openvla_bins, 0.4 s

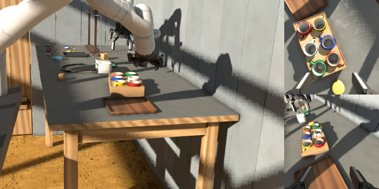R 17 -116 1544, 5 40 91, 97 18 -14, 72. L -101 -230 1917, -12 99 3, -96 -12 24, 79. Camera 502, 5 -96 -28

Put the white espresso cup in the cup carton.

done
